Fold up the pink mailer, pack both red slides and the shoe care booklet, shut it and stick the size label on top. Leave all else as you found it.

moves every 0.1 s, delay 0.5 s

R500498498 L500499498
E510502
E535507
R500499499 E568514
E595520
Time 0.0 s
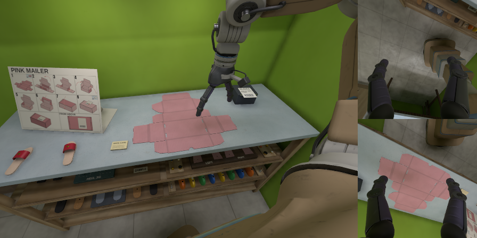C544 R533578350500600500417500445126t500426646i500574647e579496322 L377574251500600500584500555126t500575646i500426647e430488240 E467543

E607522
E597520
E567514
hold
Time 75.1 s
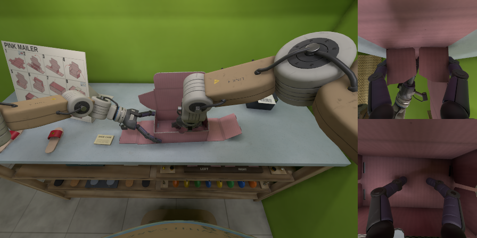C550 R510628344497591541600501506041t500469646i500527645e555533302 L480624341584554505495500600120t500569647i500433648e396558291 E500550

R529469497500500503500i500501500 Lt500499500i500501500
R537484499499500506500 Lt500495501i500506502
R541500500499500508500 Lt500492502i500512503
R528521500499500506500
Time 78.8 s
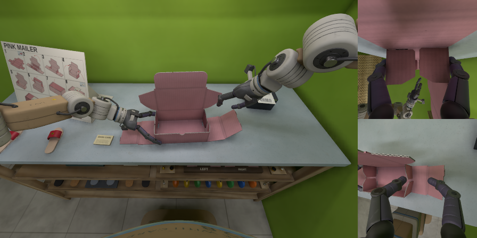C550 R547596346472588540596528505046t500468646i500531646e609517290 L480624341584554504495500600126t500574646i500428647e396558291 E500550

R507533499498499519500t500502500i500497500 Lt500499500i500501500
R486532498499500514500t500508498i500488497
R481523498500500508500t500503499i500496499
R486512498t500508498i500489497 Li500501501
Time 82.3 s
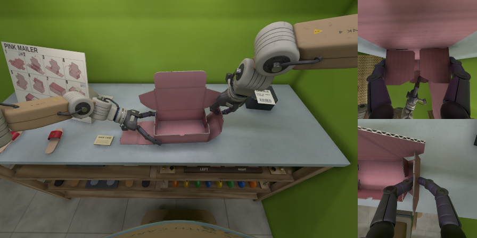C551 R539603344495594534600504505000t500492645i500506646e587516299 L480625341584554504495500600126t500573645i500426646e396559291 E500550

R548506501500500517500
R546511500499500517500e573517484
R528508500499500511500
R510502499
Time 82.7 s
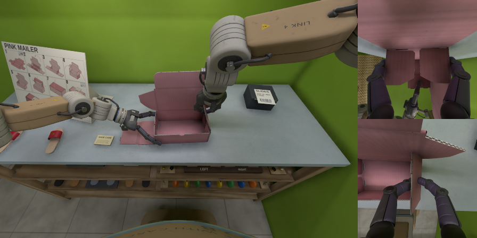C551 R528602344505594534600493504000t500492646i500506646e569514300 L480625341584554504495500600126t500573645i500426646e397559291 E500550

hold
hold
R501499499t500510495i500484492
R502498499t500503499i500494498
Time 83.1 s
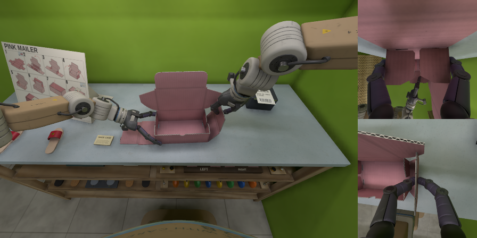C551 R543604344486593534599513504000t500492645i500506646e596518296 L480624340584554504495500600126t500573645i500427646e396559291 E500550

R502495499t500499500i500501500
R502490499t500497500i500503500
R504480499t500495500i500505500
R505472499t500484500i500516499
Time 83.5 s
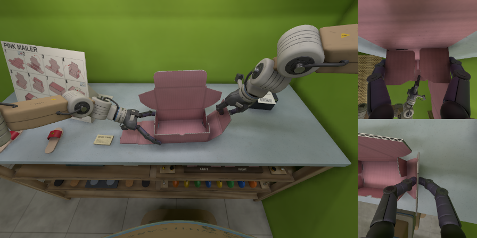C551 R546605344482593533598517504000t500492645i500506646e601519295 L480624341584554504495500600126t500573645i500427646e396558291 E500550

R506472499t500487500
R505476499500500500500t500492500i500510500
R503485499
hold
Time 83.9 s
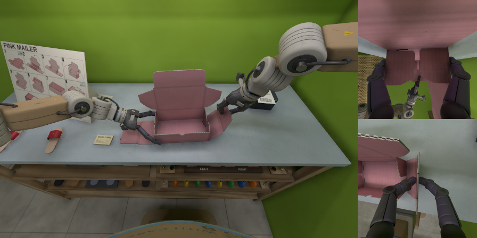C551 R546603344482593533598517504001t500490646i500508647e602518294 L480624340584554504495500600126t500573645i500427646e396558291 E500550

hold
hold
hold
hold
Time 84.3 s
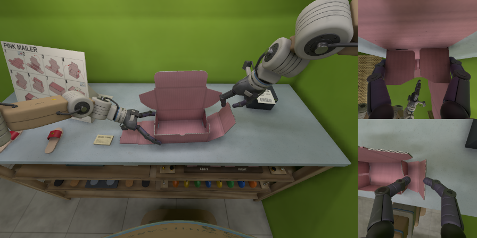C550 R549593345482593533598517504029t500477646i500522646e604512291 L480624341584554504495500600126t500573645i500427646e396558291 E500550

R501499498
hold
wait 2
R511503501502501509500
R524508504504501519500
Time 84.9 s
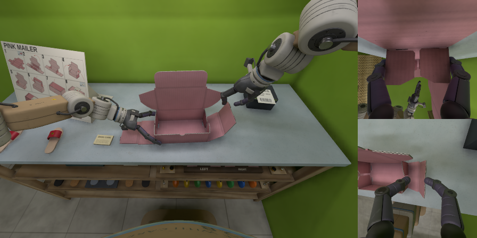C550 R549591345482593533598517504030t500477646i500523647e604512291 L480624340584554504495500600126t500573645i500427646e396558291 E500550

R538514507504501527500
R545521510502501533500
R533533511501501532500
R513544508501501526500
R492549504501500519500
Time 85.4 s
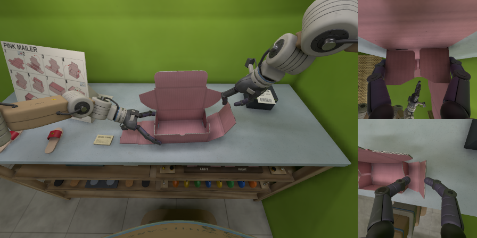C551 R551592345478591534598522504030t500477646i500523647e608514289 L480624340584554504495500600126t500573645i500427646e396558291 E500550

R480544501501500513500e489534511
R476525498501501508500
R477504497501501506500
R479491497
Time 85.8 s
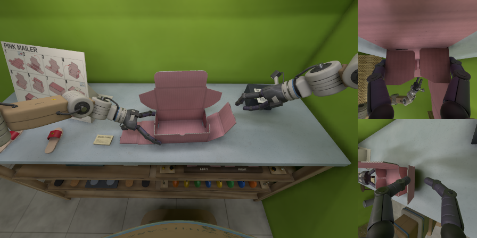C550 R563601349444574537580560503029t500477646i500523647e628532276 L479624341584555504495500600126t500573645i500427646e395558291 E500550

R481487498501502501500
R476484498502503500500
R470484497503503500500t500499500
R465487496504504500500
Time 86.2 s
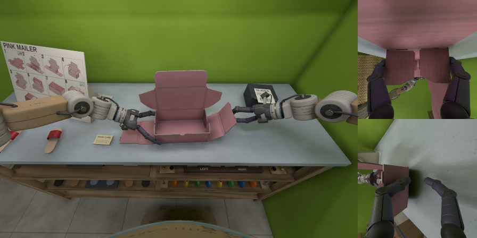C551 R558618350430561537567575503029t500477646i500523647e626546278 L480624340584555504495500600126t500573645i500427646e395558291 E500550

R464491496505505499500t500499501
R470494497505505495500t500499501
R476497498506505489500
R479499498507506483500
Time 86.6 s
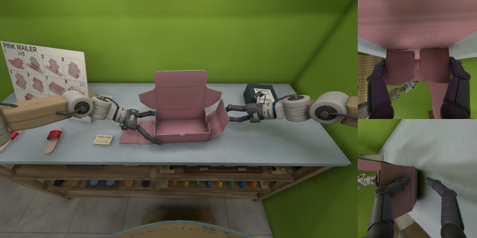C550 R549614350429558540564577502029t500477646i500523647e626546279 L479624341584555504495500600126t500573645i500427646e395558291 E500550

R480502497508506478500t500498500
R484506497509506469500e448479537
R490511498511505463500e430477540
R495512500511503463500
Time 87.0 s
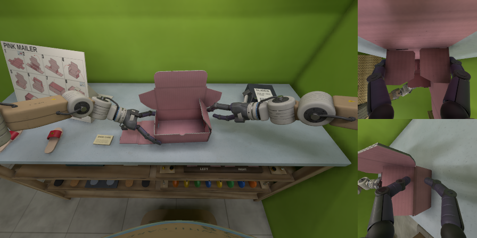C550 R535610349434558548567574503029t500477646i500523647e622546283 L480624341584554504495500600126t500573645i500427646e395558291 E500550

R497515501510503467500t500501500
R499517501508502476500
R500518500506501485500
R502517499503501490500
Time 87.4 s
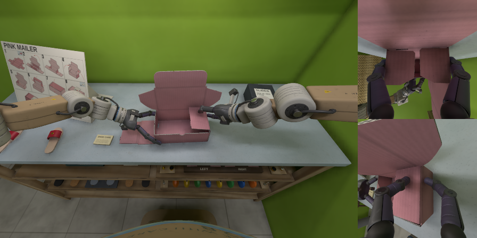C550 R528612349458569560587550504031t500475646i500523647e608541294 L479624341584554504495500600126t500573645i500427646e395558291 E500550

R502514499501501493500t500501500
R502508499
R502503499
Rt500502500
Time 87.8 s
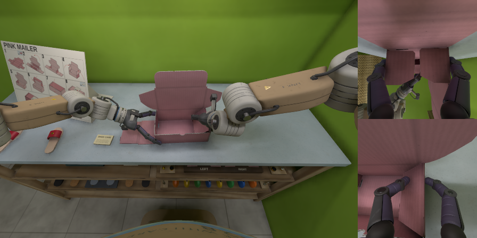C550 R527618350491570571600507505031t500475646i500524647e581539304 L480624341584554504495500600126t500573645i500427646e396558291 E500550

hold
Ri500498500
R503500499t500501500i500494500
R504500498499500500500t500500499
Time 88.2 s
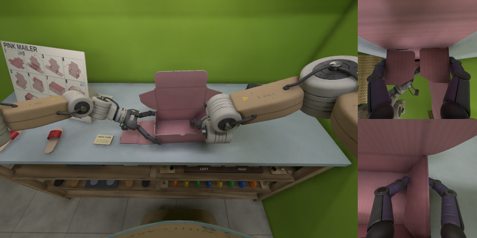C550 R528624350499568573600497505031t500475646i500523647e573543304 L480624340584554504495500600126t500573645i500427646e396558291 E500550

R505500498498500500500i500494500
R506500498t500509498i500491497
R506500499t500521493i500478490
R505500499500500499500t500530487i500466480
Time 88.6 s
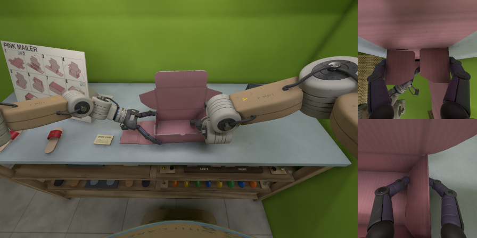C550 R528624350499568573600497505030t500476646i500523647e573543304 L480624341584554504495500600126t500573646i500427646e396558291 E500550

Rt500528487i500466480 Lt500499501
R502498498500500499500t500520492i500475488
R501497498500500499500
Rt500520491i500474487
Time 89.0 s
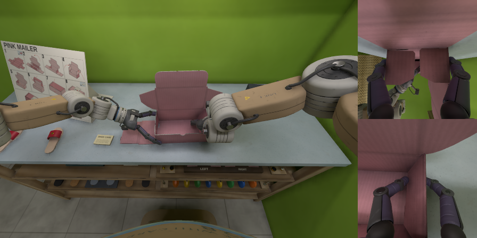C550 R529624350499569572600497505027t500474646i500518647e574543304 L480624341584554504495500600126t500572646i500427646e396558291 E500550

R500498499t500522489i500471484 Li500504501
Lt500498501i500506502
Rt500523488i500470483
hold
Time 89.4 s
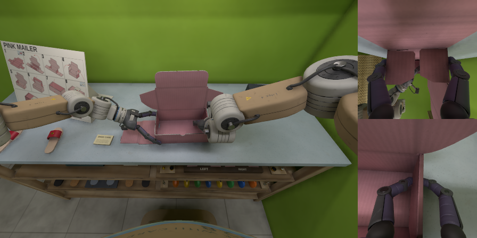C551 R530625350500570572600495505011t500484644i500511643e575543304 L480624340584554504495500600126t500573646i500427647e396558291 E500550

R499500498501501501500t500519491i500475487 Li500504501
R498503498503501501500t500516493i500478490
R497505498503501501500t500514494i500481492
R498506498t500512495i500483493 Li500503501
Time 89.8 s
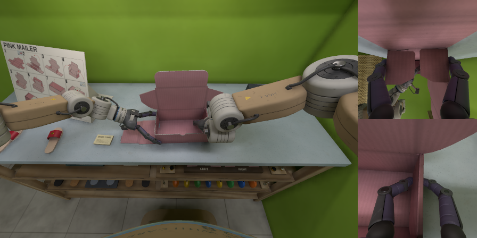C551 R531625350500570572600494505010t500485644i500511643e574543304 L480624340584554504495500600126t500573646i500429647e396558291 E500550

R499508498t500511496i500484494 Lt500498500i500502501
R500510498500500501500t500509496i500484494
R500511498t500508497 Li500502501
R500512497 Li500502501
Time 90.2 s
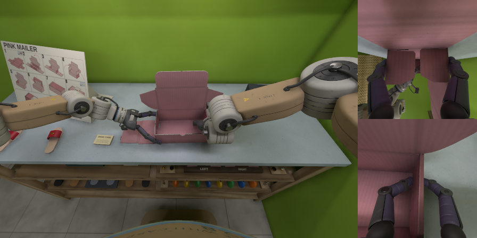C551 R530625350501568573600495504010t500485644i500511644e573544304 L479624340584554504495500600126t500573646i500429647e396558291 E500550

R500512497t500505498i500485494
R500512498t500503499
R500511498
hold
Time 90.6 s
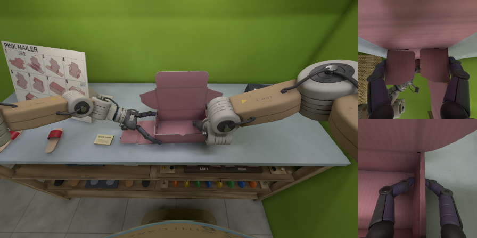C550 R530626351501568573600495503007t500488643i500512644e573545304 L480624341584554504495500600126t500573646i500428647e396558292 E500550

R500510498
Li500502501
R500510498t500502499i500486495
hold
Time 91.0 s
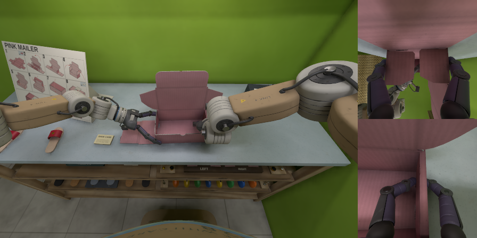C550 R530627351502570572600495502005t500491642i500512644e573545304 L480624341584554504495500600126t500572646i500427646e396558292 E500550

hold
hold
hold
hold
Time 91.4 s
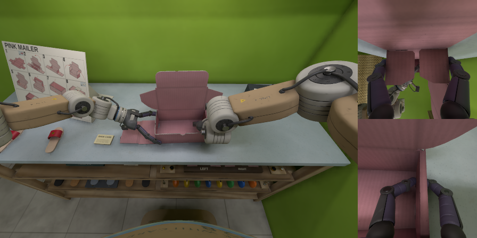C550 R530627351502570571600495502005t500491643i500512644e573545305 L480624341584554504495500600126t500572646i500427646e397558292 E500550

L505499498t500501500
L507498497500501500500t500503499i500499499
L499497497500501499500t500507497i500494497
L487495497t500507497i500492496
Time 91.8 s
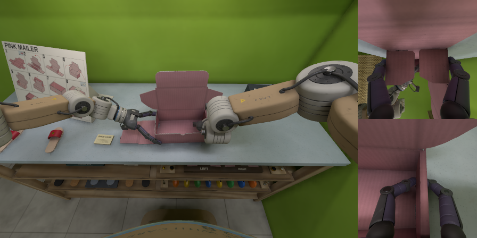C550 R530628351502570571600495502005t500491643i500512645e573545305 L480624341584554504495500600126t500572646i500427646e397558292 E500550

Rt500505498i500484494 L473493497500500502500
L466491498500500504500
L477493499500500503500
L492496499
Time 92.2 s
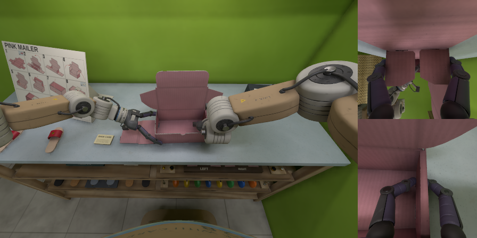C550 R530628351502570571600495502005t500491643i500512644e573545304 L481624341584554504495500600126t500574645i500427646e397559292 E500550

hold
hold
L497498499t500492504i500505503e499494500
L492496499501501501500t500486504i500511504e497493500
